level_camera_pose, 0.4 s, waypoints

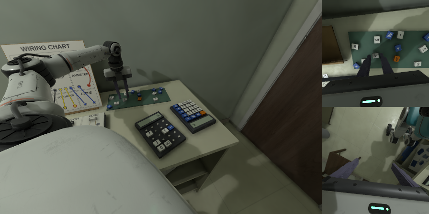R 444 111 -241, 0 100 0, -66 0 75, 128. L -220 398 575, 0 100 0, 93 0 37, 34. Base. Head 49 40. Camera 436, 0 64 77, 100 0 0
R611528190500600500434500575128 L445599394500600500593500537034 B500500500 E500500

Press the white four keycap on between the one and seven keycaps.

L445600394500600500593500536034
